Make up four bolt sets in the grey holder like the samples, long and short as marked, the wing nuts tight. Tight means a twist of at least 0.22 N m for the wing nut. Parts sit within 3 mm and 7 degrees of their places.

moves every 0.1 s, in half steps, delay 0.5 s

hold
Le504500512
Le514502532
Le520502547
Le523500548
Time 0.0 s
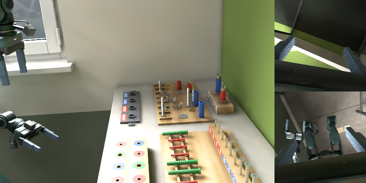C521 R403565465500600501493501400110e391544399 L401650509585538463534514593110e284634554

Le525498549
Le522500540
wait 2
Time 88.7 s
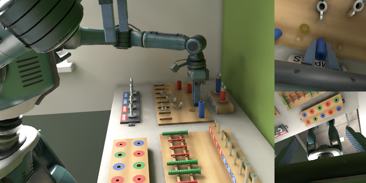C521 R488529412500600501482501402110e468508348 L549616512500600500501500600019e482555546

L480458508
L458462515
L433464526
L412466533
L401468539
L397468540
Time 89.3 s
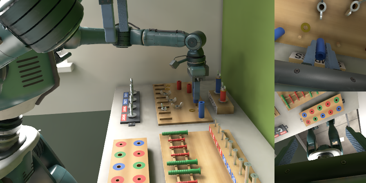C521 R488529412500600501482501402110e468508348 L547610513500600500501500600019e481553548

L397468540
L395470540
L395470538
L397472538
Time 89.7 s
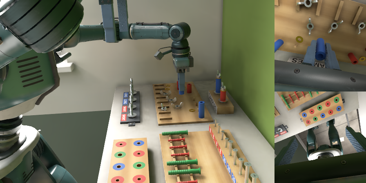C521 R488529412500600501482501402110e468508348 L530602519501600500501500600019e467548560

L408478535e400464516
L421486531
L446500521
L466510513
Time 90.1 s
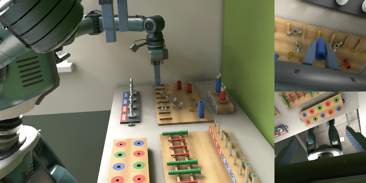C521 R488529412500600501482501402110e468508348 L508595527501600500501500600019e446540570

hold
L496504501
hold
L500500500
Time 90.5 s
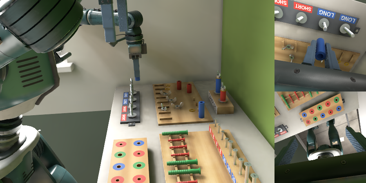C521 R488529412500600501482501402110e468508348 L491592534500600500501500600019e427533572

hold
L498500502
L494502501
L492504500
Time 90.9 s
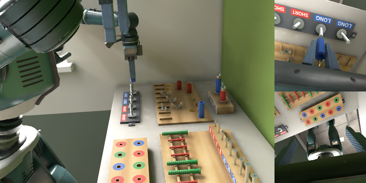C521 R488529412500600501482501402110e468508348 L489593534500600500501500600019e425532572

L492506500
L492508500
L494508501
L496508499
L498510500
L500510500
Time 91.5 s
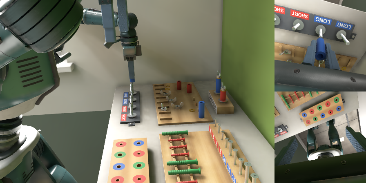C521 R488529412500600501482501402110e468508348 L488594534500600500501500600019e423531572

L500510500
L500506500
hold
hold
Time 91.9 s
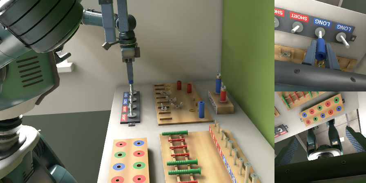C521 R488529412500600501482501402110e468508348 L487596534500600500501500600019e422531572

L502512500
L502526500
L500540500
L498546500
